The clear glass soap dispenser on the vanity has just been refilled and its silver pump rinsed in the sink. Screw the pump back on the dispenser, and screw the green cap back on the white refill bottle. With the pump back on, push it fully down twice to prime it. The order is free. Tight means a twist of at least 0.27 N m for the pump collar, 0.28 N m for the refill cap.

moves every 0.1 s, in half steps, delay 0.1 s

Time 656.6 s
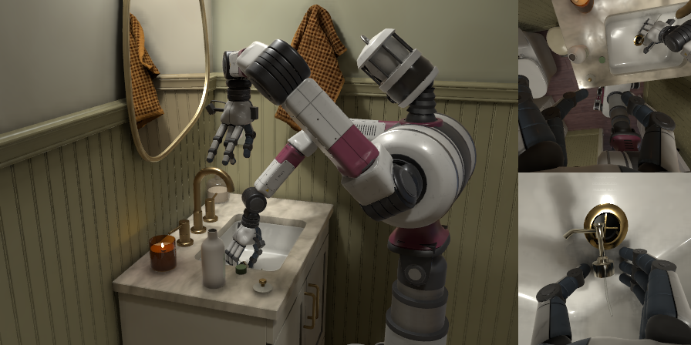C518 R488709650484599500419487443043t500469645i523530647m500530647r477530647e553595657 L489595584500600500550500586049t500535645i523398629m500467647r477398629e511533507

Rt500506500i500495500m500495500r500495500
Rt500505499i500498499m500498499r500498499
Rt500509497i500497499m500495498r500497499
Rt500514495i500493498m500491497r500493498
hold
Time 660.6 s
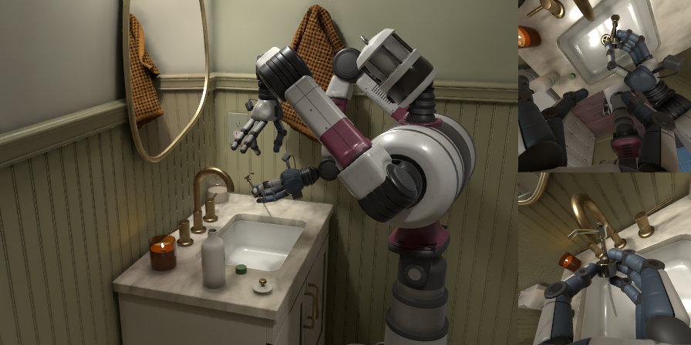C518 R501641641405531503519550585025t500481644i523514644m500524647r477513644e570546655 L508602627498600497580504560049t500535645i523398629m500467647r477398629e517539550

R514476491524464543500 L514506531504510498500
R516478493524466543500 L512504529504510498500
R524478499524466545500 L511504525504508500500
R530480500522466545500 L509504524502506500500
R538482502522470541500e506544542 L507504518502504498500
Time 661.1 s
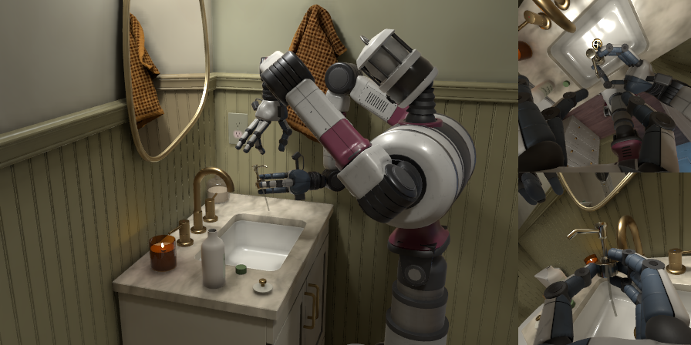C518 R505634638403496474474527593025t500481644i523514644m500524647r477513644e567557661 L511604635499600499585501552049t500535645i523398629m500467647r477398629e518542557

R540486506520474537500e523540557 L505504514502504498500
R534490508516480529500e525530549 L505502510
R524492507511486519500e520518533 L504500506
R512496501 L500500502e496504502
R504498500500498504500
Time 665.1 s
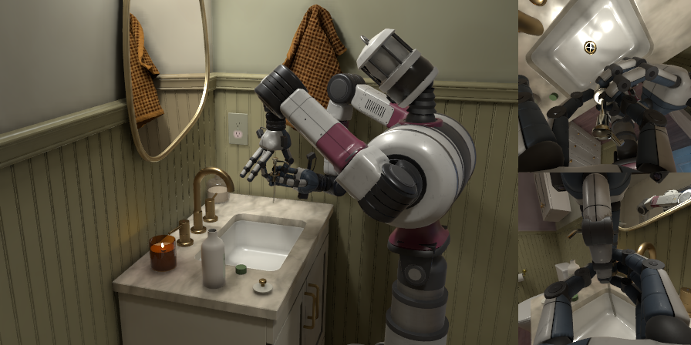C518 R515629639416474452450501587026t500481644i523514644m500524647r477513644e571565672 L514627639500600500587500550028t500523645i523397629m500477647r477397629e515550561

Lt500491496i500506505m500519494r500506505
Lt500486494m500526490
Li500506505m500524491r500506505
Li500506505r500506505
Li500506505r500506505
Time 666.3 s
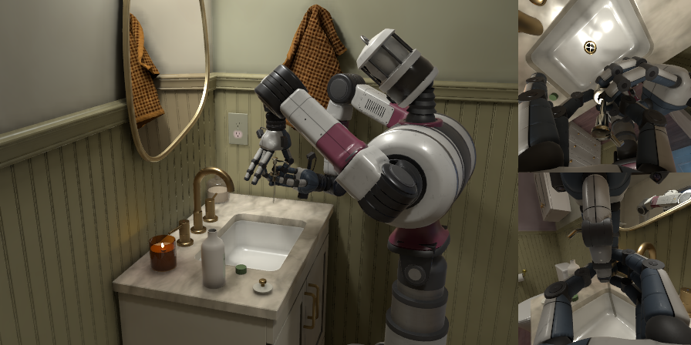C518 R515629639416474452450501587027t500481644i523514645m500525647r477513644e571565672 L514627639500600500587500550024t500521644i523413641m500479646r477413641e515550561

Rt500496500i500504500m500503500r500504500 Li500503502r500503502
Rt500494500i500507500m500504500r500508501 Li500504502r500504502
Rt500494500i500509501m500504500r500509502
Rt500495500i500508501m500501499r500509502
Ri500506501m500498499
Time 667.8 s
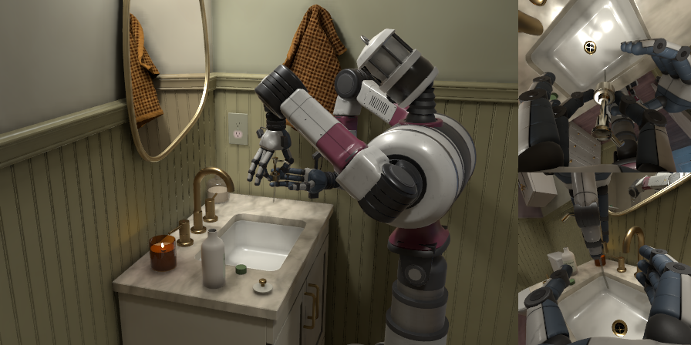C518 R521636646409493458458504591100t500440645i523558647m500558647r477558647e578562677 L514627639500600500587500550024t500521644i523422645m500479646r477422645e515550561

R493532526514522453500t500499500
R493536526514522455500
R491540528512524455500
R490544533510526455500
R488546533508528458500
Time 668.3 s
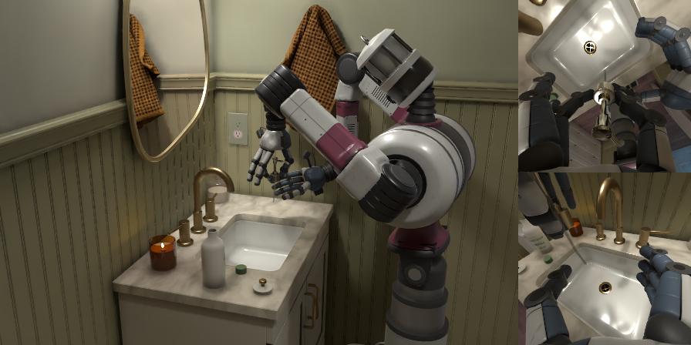C518 R519646654408534479480507598102t500439645i523559647m500559647r477558647e577548665 L514627639500600500587500550024t500521644i523422645m500479646r477422645e515550561

R482548533506530460500e466482432
R470546534504534464500e462492432
R458538532503536472500e463500438
R444522537499538484500e467506448
R432508546500536494500e470514460
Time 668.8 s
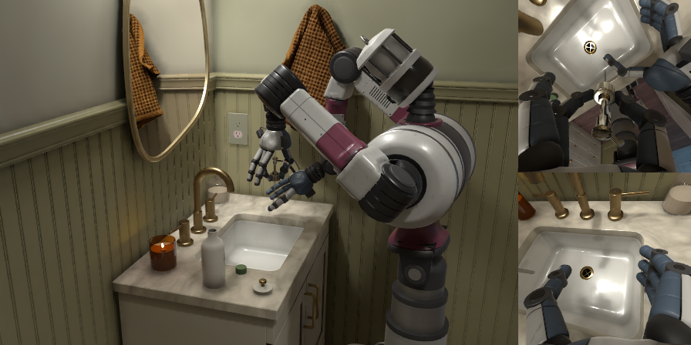C518 R512658664421561505511505599102t500439645i523559647m500559647r477558647e569544649 L514627639500600500587500550024t500521644i523422645m500479646r477422645e515550561

R429498558502530506500e471522474
R430496570505526514500
R434502580509522518500
R439506589513520521500
R445510591515520527500
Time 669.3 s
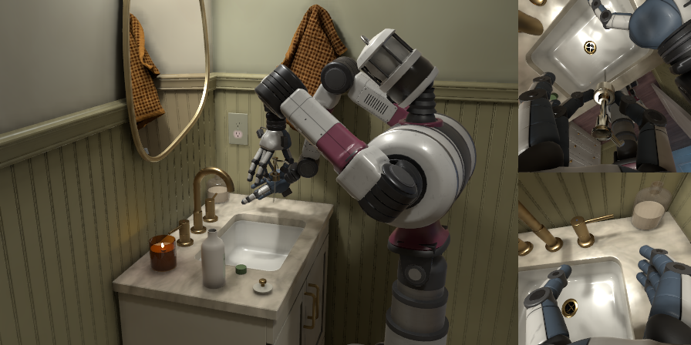C518 R494659682420554527535505594102t500439645i523559647m500559647r477558647e562551645 L514627639500600500587500550024t500521644i523422645m500479646r477422645e515550561

R451514591518520531500e463582516
R454518587522520533500
R458520582526522535500
R464522574526520535500
R471518564522518531500
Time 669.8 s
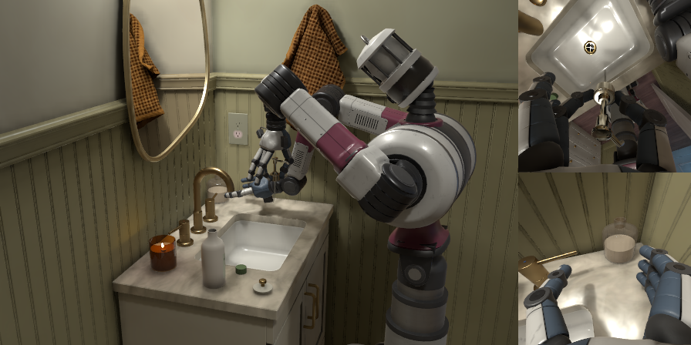C518 R481662704416525549551501586102t500439645i523559647m500559647r477558647e553573650 L514627639500600500587500550024t500521644i523422645m500479646r477422645e515550561

R480512545517514523500
R489508529513508515500
R497504514506504508500
hold
hold
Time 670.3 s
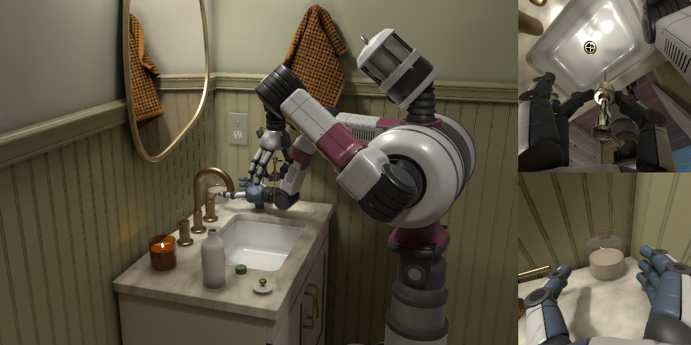C518 R477664713419507558558500582102t500439645i523559647m500559647r477558647e552590653 L514627639500600500587500550024t500521644i523422645m500479646r477422645e515550561

hold
R496502504
R488504509t500503500i500497500m500497500r500498500
R479506515t500509501i500496501r500496501
R473508521t500503500i500498500m500498500r500498500
R469510526t500509501i500495501m500496501r500496501
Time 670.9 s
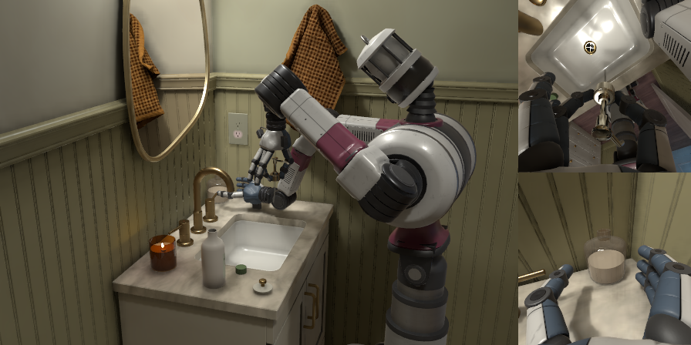C518 R474665716419507558558500582096t500443645i523556647m500557647r477556647e552592654 L514627639500600500587500550024t500521644i523422645m500479646r477422645e515550561

R467510526t500519500i500490501m500490501r500490501
R469506524t500501500i500499500m500498500r500499500
R473504519t500492499i500504499m500503499r500503499
R481502513
R488502507
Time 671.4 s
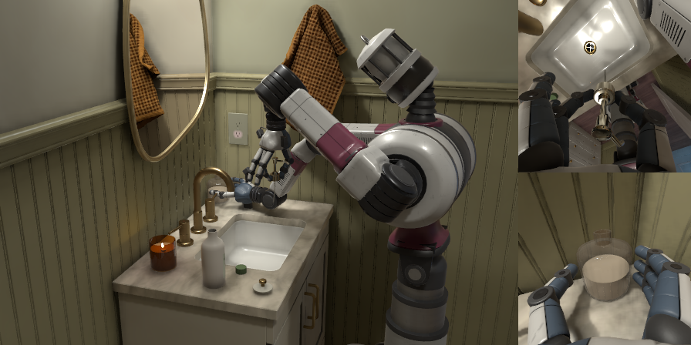C518 R466667722419507558558500582089t500447646i523554647m500554647r477554647e553601657 L514627639500600500587500550024t500521644i523422645m500479646r477422645e515550561

hold
R500502502
hold
R500500500t500506500i500495500m500495500r500496500
hold
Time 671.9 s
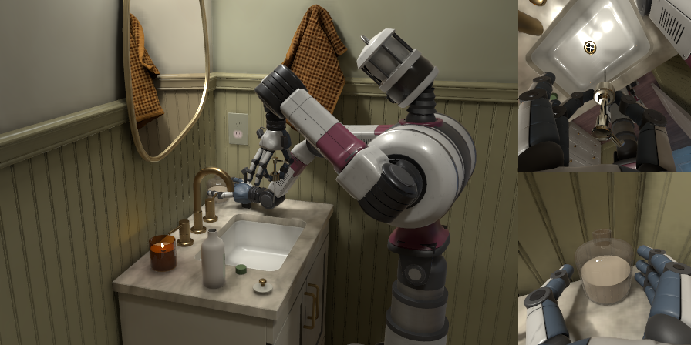C518 R465667722419507558558500582095t500443645i523555647m500556647r477555647e553602657 L514627639500600500587500550024t500521644i523422645m500479646r477422645e515550561

Ri500495500m500495500r500496500
Ri500495500m500495500r500495500
Ri500495500m500495500
Rt500502500i500495500m500495500r500495500
Rt500503500i500495500m500495500r500495500
Rt500504500i500495500m500495500r500495500
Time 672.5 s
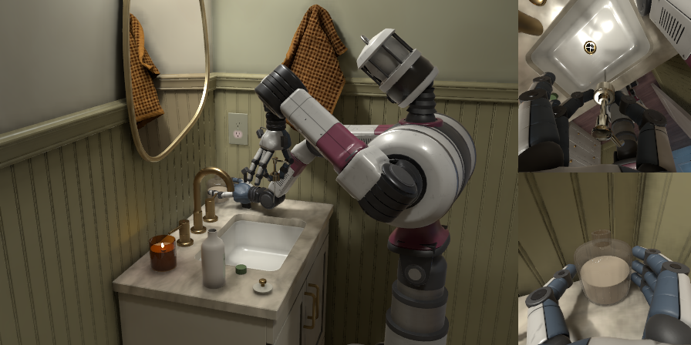C518 R465667722419507558558500582080t500449645i523546646m500547647r477547647e553602657 L514627639500600500587500550024t500521644i523422645m500479646r477422645e515550561

Rt500499500i500495500m500499500r500495500
Rt500501500i500499500r500500499
Rt500515500i500494500m500493500r500494500
Rt500529496i500487499m500486499r500488499
Rt500539492i500481498m500480498r500481498
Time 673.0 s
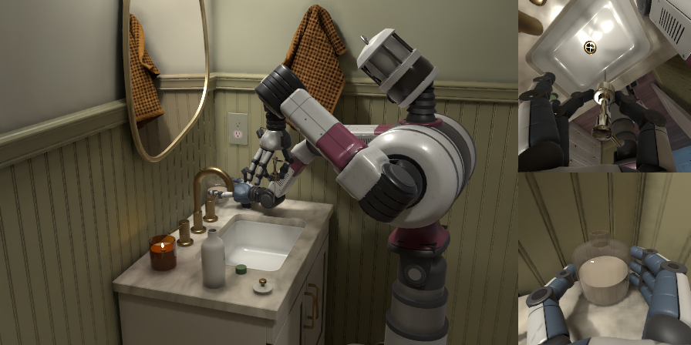C518 R465667722419507558558500582076t500451645i523544646m500545647r477544646e553602657 L514627639500600500587500550024t500521644i523422645m500479646r477422645e515550561

Rt500537493
Rt500537492i500478497m500478497r500479497
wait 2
R500496500 L500498500
R500488500e494490492 L500496500
R504474494 L500494500
R509458483502498500500 L500492500
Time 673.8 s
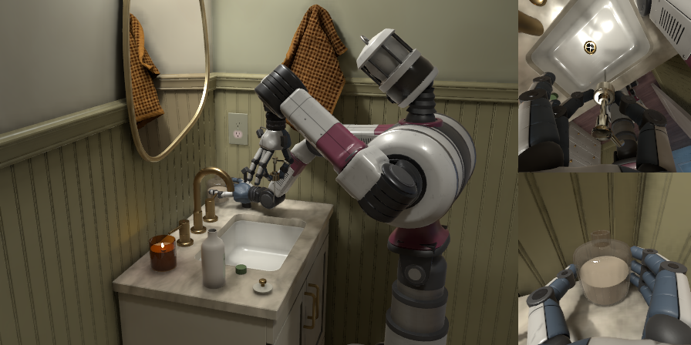C518 R466667722419507558558500582075t500452645i523544646m500544646r477544646e553602657 L514626639500600500587500550024t500521644i523422645m500479646r477422645e515550561

R516442469502496500500 L502490498500498500500
R524436459500496500500 L502488498
R527430450500494502500 L502486498500498500500
R529430444500492502500 L500482500500498500500
R529432442500490500500 L502480500500496500500
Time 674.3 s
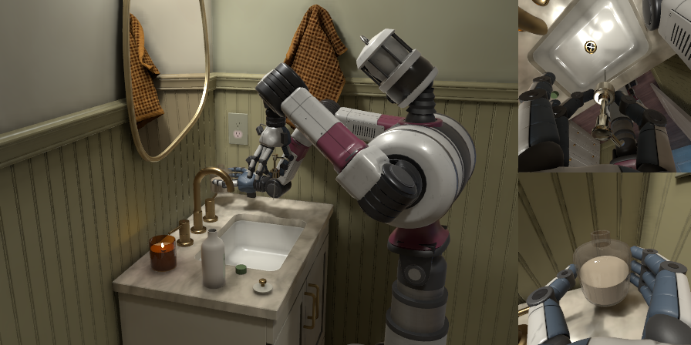C518 R470653714417507555555500583075t500452645i523544646m500544646r477544646e552583652 L514624639500600500586500551024t500521644i523422645m500479646r477422645e515549561

R529436438500488500500e508424466 L502478500500496500500
R529442434500484500500e512430465 L502476498500496500500
R528448430500482500500e514438469 L500474498500496500500
R528454428500478502500e524442491 L500472500500494500500
R530466424500474500500e531450512 L502472500500494500500
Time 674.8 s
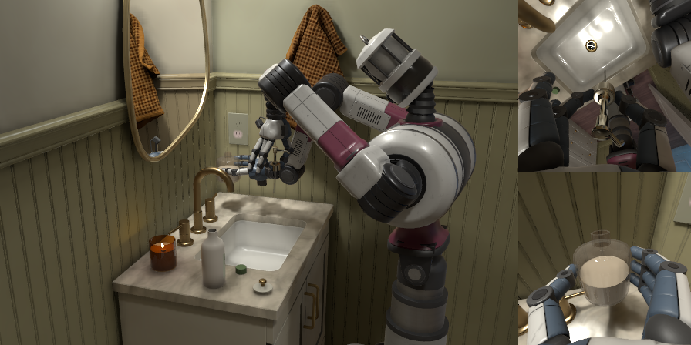C518 R478637697411507545545500589075t500452645i523544646m500544646r477544646e555562644 L514618639500600500584500554024t500521644i523422645m500479646r477422645e517547560

R532474422500470502500e527460511 L500470500
R536486420500466502500 L502472498500496500500
R538498422500464500500 L500474498500494500500
R540504426500462500500 L500472500500494500500
R546512427500462500500e500506508 L502474500500496500500
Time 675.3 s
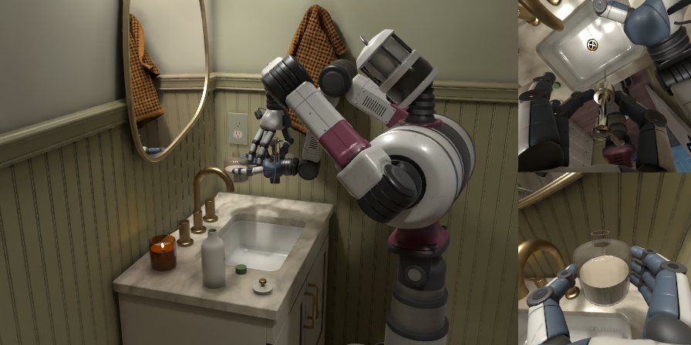C518 R488633674402508516516500599075t500452645i523543646m500544646r477544646e561552645 L514610638500600500581500559024t500521644i523422645m500479646r477422645e519544559

R548518429500462502500e492514504 L502478500500496500500e500498498
R552522431500462500500 L500482498
R557524433500462500500 L500484498500498500500
R561522437500464502500 L502484500500496500500
R563522439500464502500e495524520 L502486500
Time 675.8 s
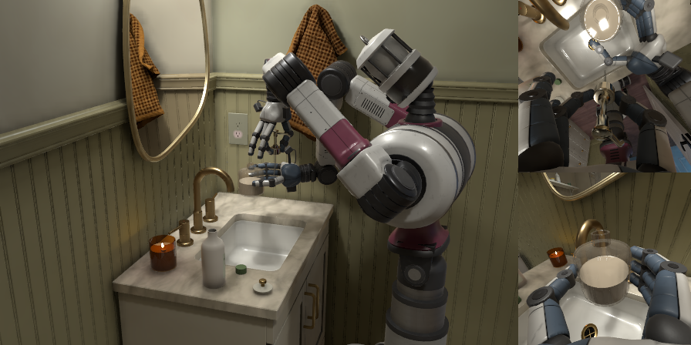C518 R500637657401508486486500599075t500452645i523543646m500544646r477544646e560555646 L514605638500600500580500561024t500521644i523422645m500479646r477422645e519543559

R559522443500466500500e501520528 L500488500
R554518451500472500500e503516526 L500490500
R542514466500480500500e503512520 L500494500500498500500
R527508477500486500500e505510518 L500496498
R511504489
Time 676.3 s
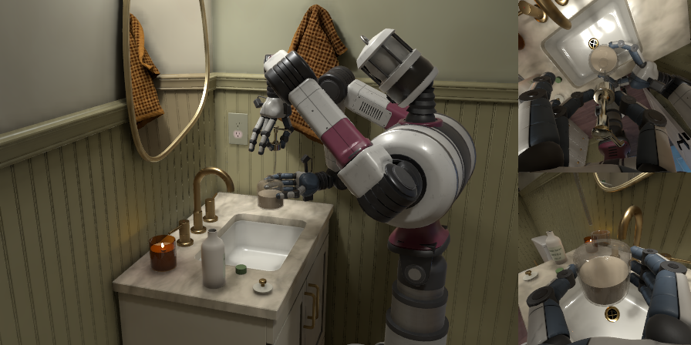C518 R514642643408508462461500592075t500452645i523543646m500544646r477544646e560560651 L514602638500600500578500562024t500521644i523422645m500479646r477422645e520542559

R504500496 L500498500
hold
hold
hold
L502504500
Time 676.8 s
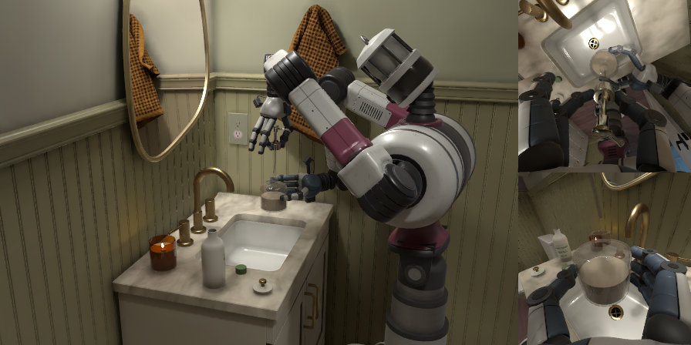C518 R516642642409508459459500591075t500452645i523544646m500544646r477544646e560560653 L514602638500600500578500562024t500521644i523422645m500479646r477422645e520542559

L504508500
L502518500498500502500
L502526500
L502534500
L502540500
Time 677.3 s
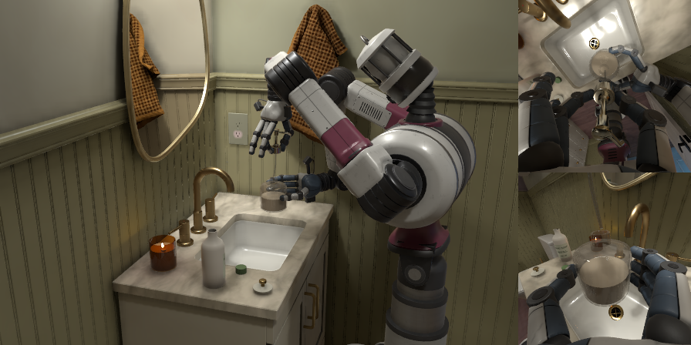C518 R516642642409508459458500591075t500452645i523543646m500544646r477544646e560560653 L515605638500600499578501563024t500521644i523422645m500479646r477422645e520543560

L498546502
L496552504e486520507
L494554504e484524509
L494552504e489522513
L496538504e492516508
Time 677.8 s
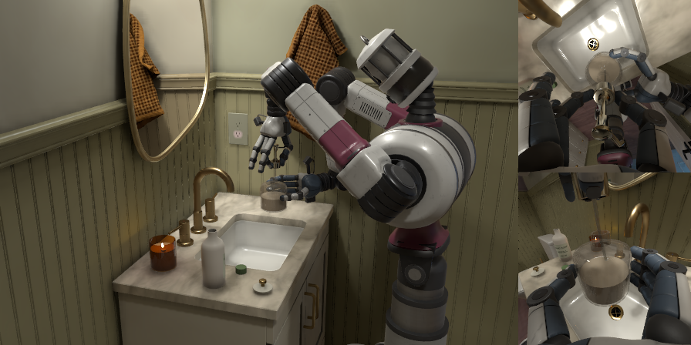C518 R516643642409508459459500591075t500452645i523544646m500544646r477544646e560560653 L514618639500600499578501562024t500521644i523422645m500479646r477422645e518547561

L498524502
L500512500500500500500
hold
hold
hold
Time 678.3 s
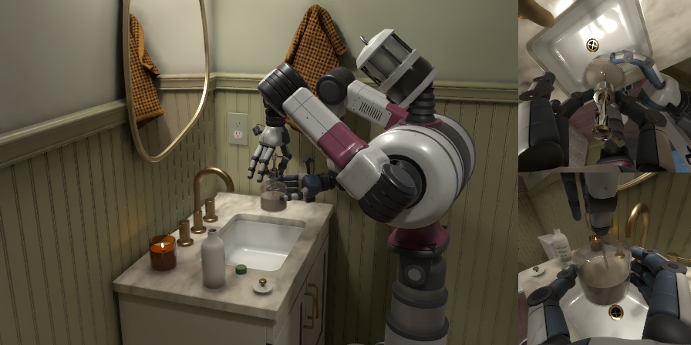C518 R516642642409508459458500591075t500452645i523543646m500544646r477544646e560560653 L513624640500600499578501562024t500521644i523422645m500479646r477422645e517550563

L500500500
L498504500498500500500
L498508498496500500500
L498510498
L498510498498500500500
L500512498
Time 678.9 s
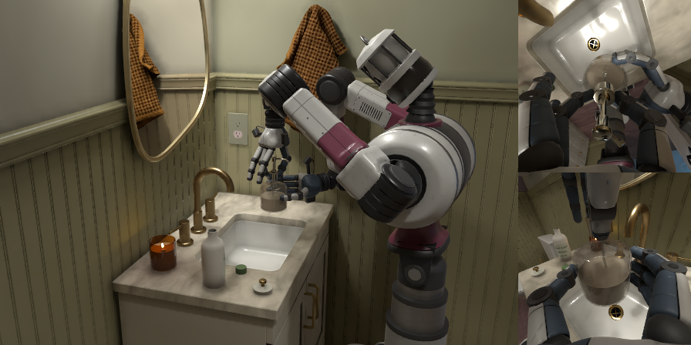C518 R516642642409508459459500591075t500452645i523543646m500544646r477544646e560560653 L513626639500600497578502562024t500521644i523422645m500479646r477422645e517551564

L500512500
L500512500
L500510500
L500508500
L500506500
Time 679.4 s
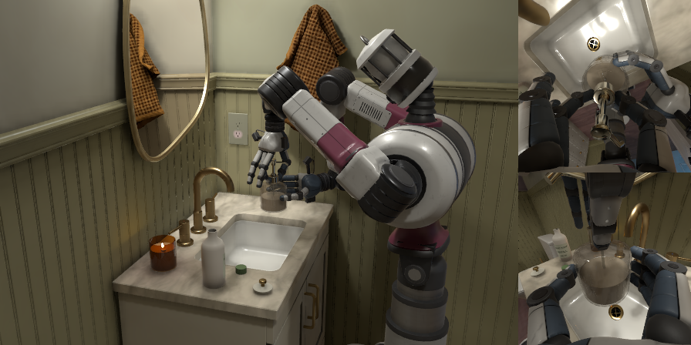C518 R516643642409508459459500591074t500452645i523544646m500544646r477544646e560560653 L513629639500600496578502562024t500521644i523422645m500479646r477422645e516551564

hold
hold
L500504498504524500500
L500504498506550498500
L498504498504576498500e471520485
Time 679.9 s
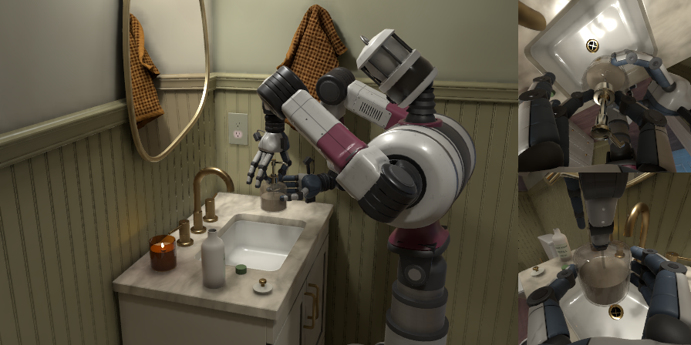C518 R516643642409508459459500591074t500452645i523543646m500544646r477544646e560560653 L513629639500600498585501553024t500521644i523422645m500479646r477422645e516551564

L498504498502596498500
L498504500502606498500
L498504500500608500500e478528497
L500504500500608500500
R500498500500498502500 L498506500500606500500
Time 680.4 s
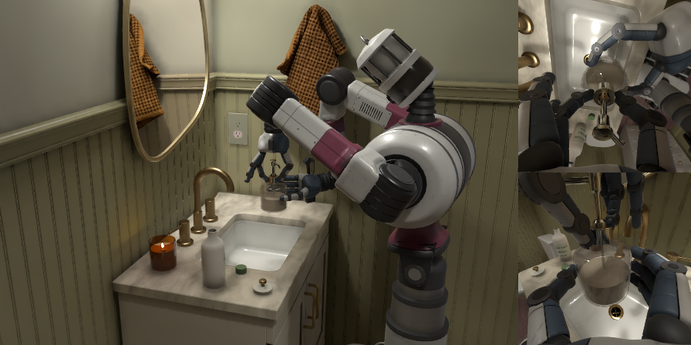C518 R516643642409508459459500591074t500452645i523544646m500544646r477544646e560560653 L512629639500600500595500469024t500521644i523422645m500479646r477422645e510557561

L498504502500606500500e484526501
L500504502500608498500
R500496498 L500504502500608498500
L500504500500608500500t500486495m500522492e486526503
L500504502500608500500
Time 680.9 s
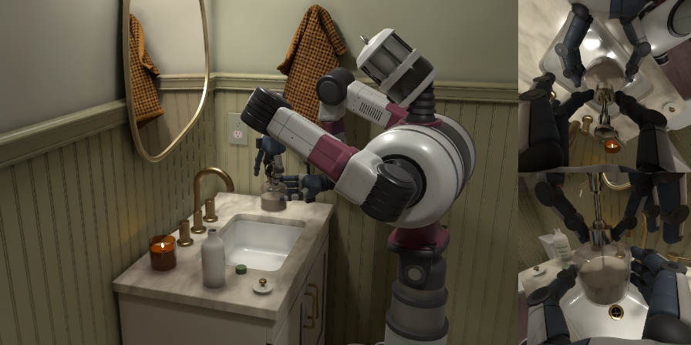C518 R516643642409507458458500591074t500452645i523544646m500544646r477544646e560560653 L512629639500600500530500404024t500522644i523422645m500480646r477422645e506562561

L500504502498608500500
L502504502498606500500e494522506
L504504502498606500500
L502504502500608500500e492524506
L502504502500608500500
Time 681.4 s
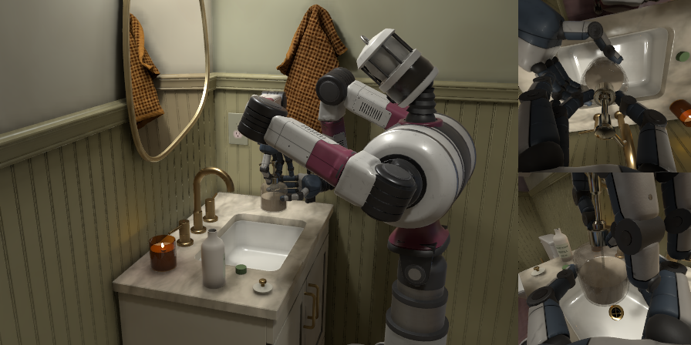C518 R516643642410507458458500591074t500452645i523543646m500544646r477544646e560560653 L512629640500600500439500421024t500522644i523422645m500479646r477422645e504568561

L502504500500608500500
L504504500498608500500e496520506
L504504500498606500500
L502506500500606500500
L502504498500608500500e494516498
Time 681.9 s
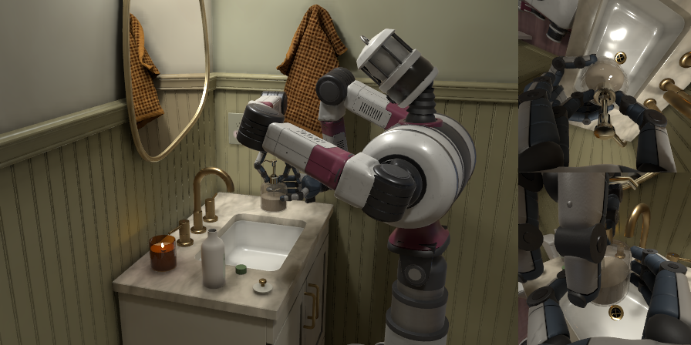C518 R516643642409507458458499591074t500452645i523543646m500544646r477544646e560560653 L512629641500600500400500505024t500522644i523422645m500479646r477422645e502572562

L504504498500608500500
L504504498500608500500e496516504
L502504498500606500500
L502504498500606502500e496514500
L502504498500604502500
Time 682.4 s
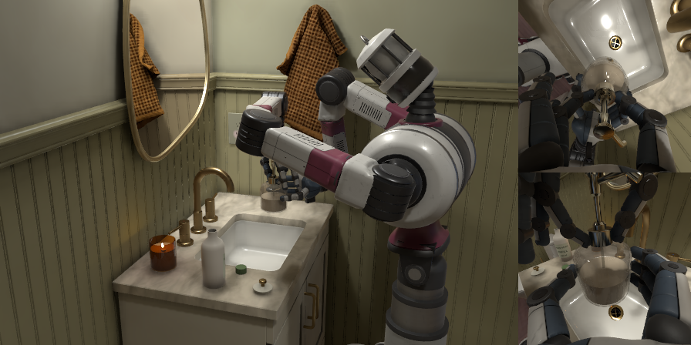C518 R516643642409507458458499591074t500452645i523543646m500544646r477544646e560560653 L513630640500600500456500590024t500521644i523422645m500479646r477422645e501576562

L500504498500588500500e496514500
L500504498500568500500t500489496m500517495
L500504498500538500500t500496499m500506499
L500504498500514500500t500501500m500499500
Lt500502500m500498500
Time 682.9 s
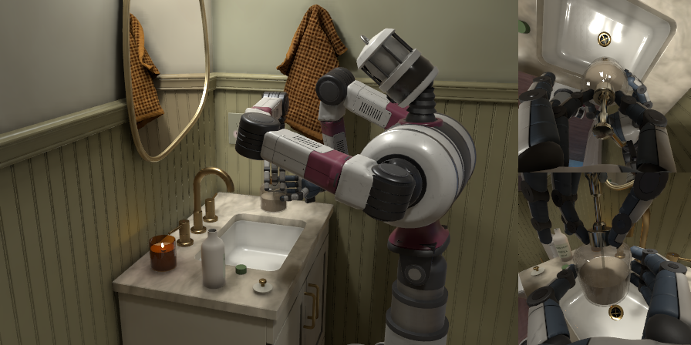C518 R516643642409507458458500591074t500452645i523543646m500544646r477544646e560560653 L513630640500600500504500600026t500522644i523422645m500478646r477422645e501577562

Lt500503500m500497500
Lt500504500m500497500
hold
Lt500502500
L500500500500498500500m500498500
L500500500500482500500m500498500
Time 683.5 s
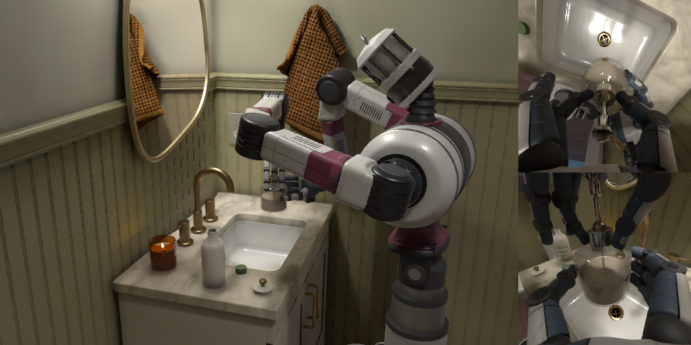C518 R516643642410507458458499591074t500452645i523543646m500544646r477544646e560560653 L513630640500600500504500600033t500526644i523422645m500475646r477422645e500577562

L500500500500460500500
L502498500500438500500e500498498
L500498500500424500500
L498500500500416500500i500491495r500491495
L498498500500414502500t500501500i500486492r500486492e502490496
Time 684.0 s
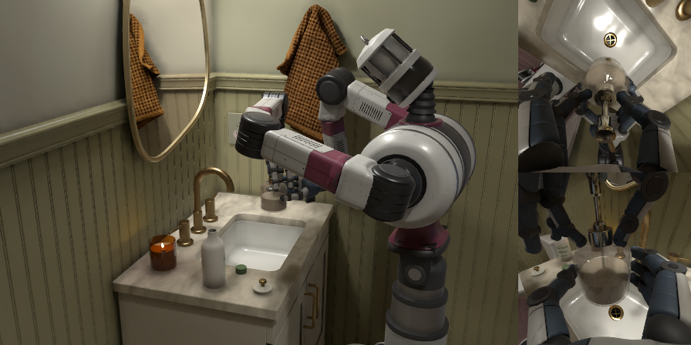C518 R516643642410507458458500591074t500452645i523543646m500544646r477544646e560560653 L513630640500600499464501593035t500527644i523422645m500474646r477422645e501577562

L500498500500414502500i500486492r500486492
L500498500500418500500t500502501i500487491r500487491
L498498500500430500500i500489492m500499501r500489492e502492498
L500500498500448500500i500491493r500491493
L500500498500472500500
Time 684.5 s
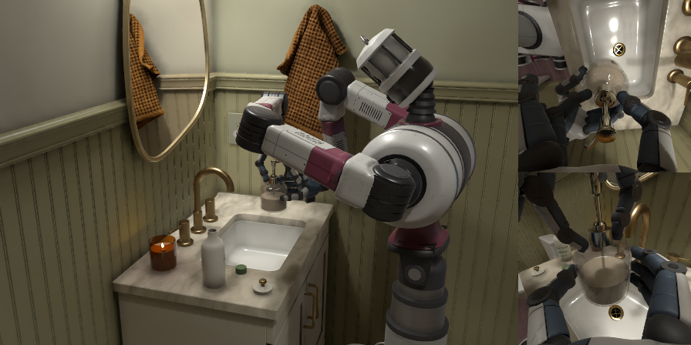C518 R516642642410507458458500591074t500452645i523543646m500544646r477544646e560560653 L513630640500600499410500545037t500528645i523403634m500473646r477403634e501573561

L500500500500490500500
hold
L500500500i500499499r500499499
hold
hold
L500496500
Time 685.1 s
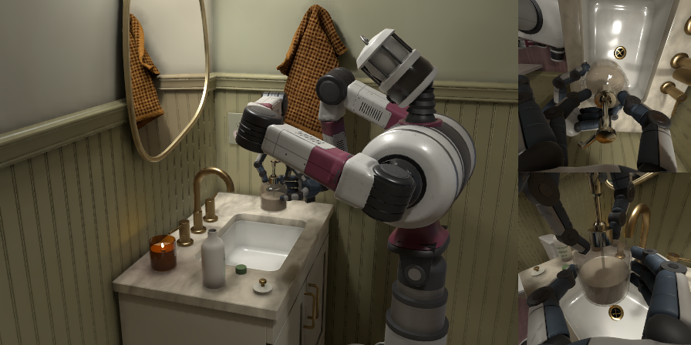C518 R516642642410507458458500591074t500452645i523543646m500544646r477544646e560560653 L513630640500600499405500533038t500529645i523398629m500473647r477398629e502573561

Lt500494500m500506500
hold
Lt500494500m500506500
Lt500494500m500506500
L500500498t500498499m500502499
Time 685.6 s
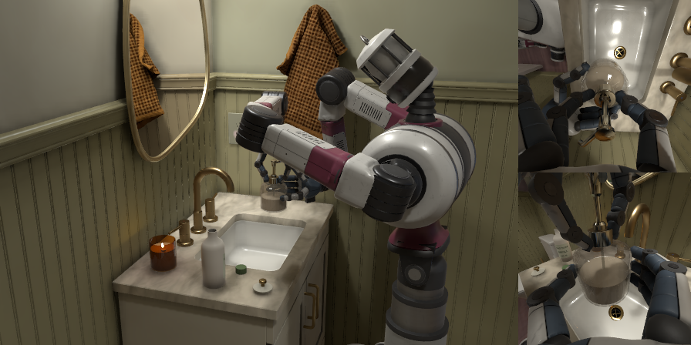C518 R516642642410507458458500591074t500452645i523543646m500544646r477544646e560560653 L512629640500600499406500533029t500524645i523397629m500478647r477397629e502573561

Lt500487495i500503503m500520492r500503503
Lt500475489i500506505m500537481r500506505
L500500500t500467483i500506505m500546471r500506505
Li500506505r500506505
Li500506505r500506505
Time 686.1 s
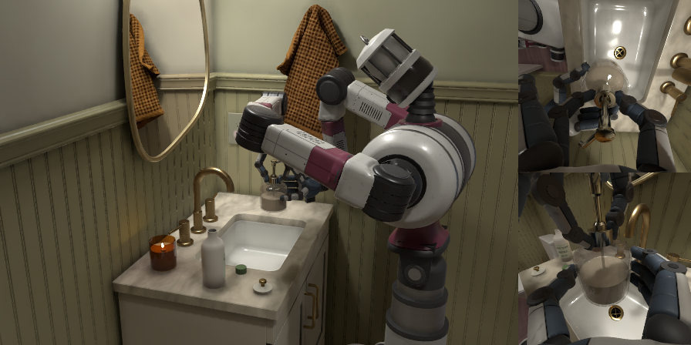C518 R516642642410507458458499591074t500452645i523543646m500544646r477544646e560560653 L512629640500600499406500533024t500522644i523403634m500480646r477403634e502573561

L500498500500508500500i500506505r500506505
L500498500500522500500i500506504r500506504
L500498500500532500500e498506498
L500500500500536500500i500503502r500503502
L500500500500538500500i500504502r500504502
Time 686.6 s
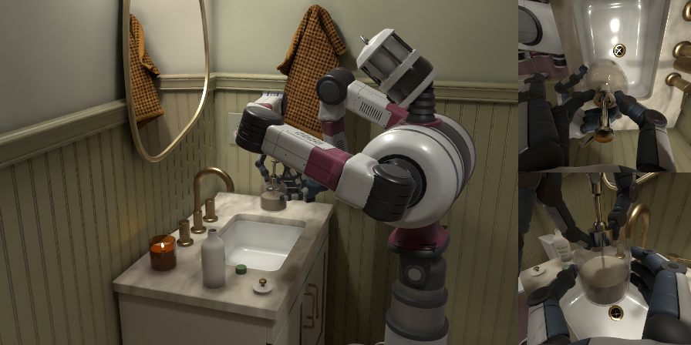C518 R516642642409507458458499591074t500452645i523543646m500544646r477544646e560560653 L512629640500600499412501548024t500522644i523411640m500480646r477411640e501574561

L500498500500538500500
L500498498502536500500e496506500
L500498498502534500500i500504502r500504502
L500500500500532500500i500505502r500505502
L502498500500530502500
